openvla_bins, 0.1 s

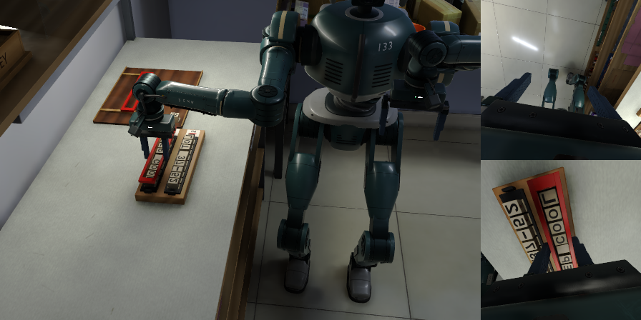R -230 -15 1478, 1 79 61, -99 -7 11, 43. L 387 -66 1241, 1 79 62, -98 -11 16, 110. Base. Camera 1790, -1 -79 -62

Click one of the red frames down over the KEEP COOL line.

128 129 129 128 128 128 69 128 128 128 128 128 128 255 128 128 128
